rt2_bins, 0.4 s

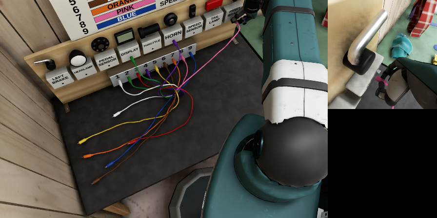R 249 -677 172, 53 14 -84, -59 -65 -48, 1, tips 17 35 106, 19 55 108, 7 46 63. Base. Camera 188 181 990, 21 -39 -90, -92 -39 -4

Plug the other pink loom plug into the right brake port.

0 133 124 129 129 128 129 255 128 128 128 128 128 128 128 128 128 128 128 128
